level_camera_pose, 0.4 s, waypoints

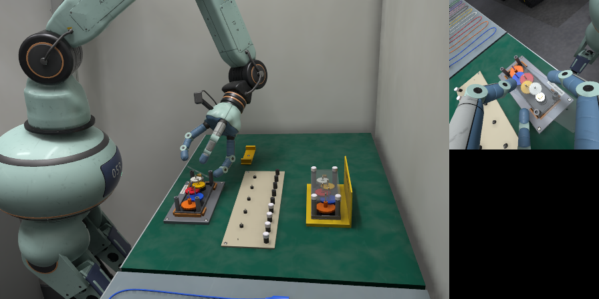R -82 386 878, -48 60 -63, -23 61 76, 62, tips 0 -21 146, 41 24 147, -42 24 147. Base. Camera 475, -3 38 92, 100 8 0
R479596469452560437477561576062t500500500i500500500m500500500 B500500500

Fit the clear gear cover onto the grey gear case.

R477600469452560436477561576061
